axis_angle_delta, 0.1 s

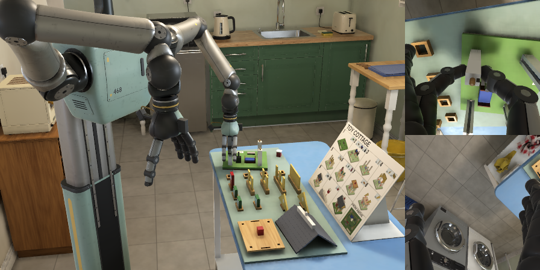R 496 -253 1242, 0 0 -100, 0 100 0, 126, tips 0 -75 145, 23 74 147, 0 74 147, -23 74 147. L 180 538 889, 3 -6 -100, -48 87 -7, 13, tips 0 17 144, 23 -78 145, 0 -13 146, -23 -87 141. Base. Camera 1115 -978 1722, -54 75 -39, 82 57 -3

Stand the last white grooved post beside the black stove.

right position: 0.0 0.0 0.0; rotation: 0.40 -0.92 0.04 0.1
left position: 0.0 0.0 0.0; rotation: -0.52 0.78 -0.36 0.1; gripper: 1.4; thumb: 0.0 0.1 0.0; index: 0.0 0.0 0.0; middle: 0.0 -0.1 0.0; ring: 0.0 -0.1 0.0
base: 0.0 0.0 0.0
